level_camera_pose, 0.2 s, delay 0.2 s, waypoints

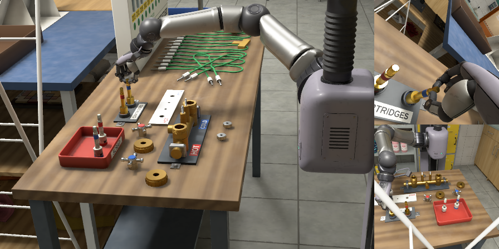R -217 614 1545, 0 100 0, -86 0 51, 1, tips 14 29 90, 16 46 92, 6 38 53, -8 35 48. Base. Camera 1495, -3 44 90, 100 6 0
R446654636500600500414500551001t500500500i500500500m500500500r500500500 B500500500

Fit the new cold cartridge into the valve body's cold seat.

R446646636500600500414500551000t501512495i502489494
